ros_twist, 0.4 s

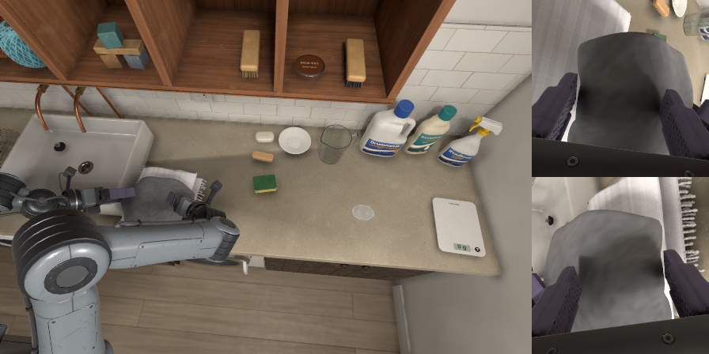R 478 -303 261, 46 59 -66, -2 -74 -68, 80. L 484 -111 259, 45 -61 -66, -1 -74 68, 80. Base. Camera 205 -585 1026, 44 4 -90, 8 -100 0

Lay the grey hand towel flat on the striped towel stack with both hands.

right_twist: {linear: {x: 0.075, y: 0.115, z: -0.025}, angular: {x: 0.00, y: 0.00, z: -0.09}}
right_gripper: {position: 0.077}
left_twist: {linear: {x: 0.089, y: 0.113, z: -0.026}, angular: {x: -0.01, y: 0.00, z: -0.09}}
left_gripper: {position: 0.077}
cmd_vel: {linear: {x: 0.000, y: -0.001}, angular: {z: 0.000}}
